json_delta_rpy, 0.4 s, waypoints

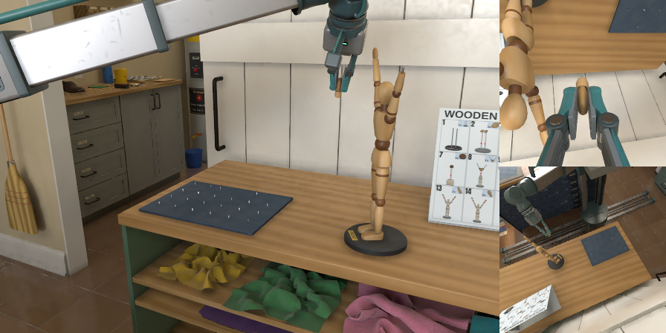R 639 -627 369, 52 21 -83, -17 98 14, 9. Base. Camera -230 -880 474, 84 45 -30, 46 -89 -2

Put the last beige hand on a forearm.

{"arm": {"position": {"x": -28.7, "y": -90.4, "z": 62.2}, "rotation": {"roll": -2.8, "pitch": -7.4, "yaw": 11.7}, "grip": 0.00}, "base": {"forward": 0.0, "left": -0.1, "turn_left": 0.0}}
